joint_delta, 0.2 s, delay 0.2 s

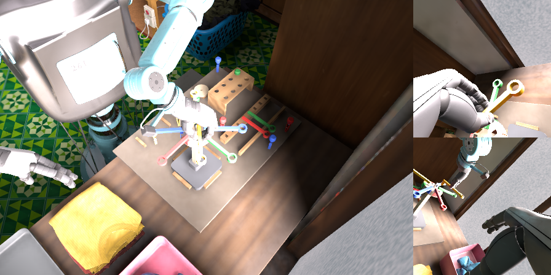R joints 58 86 -33 124 101 -50 -3, 447 -283 353, 26 22 -94, 72 61 34, 96, tips 15 -12 123, 21 106 124, 4 106 125. L joints 118 1 -107 72 82 -100 116, 560 52 302, 0 3 -100, -63 -77 -2, 5, tips 16 -37 124, 21 -57 125, 4 -57 125. Torso joints 320. Base. Camera 879 -238 991, -37 37 -85, 68 73 2

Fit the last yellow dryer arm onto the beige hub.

R499501500500501501499500m500500500 L471479493488479518511495t501485494i499511496m500506498 B500500500
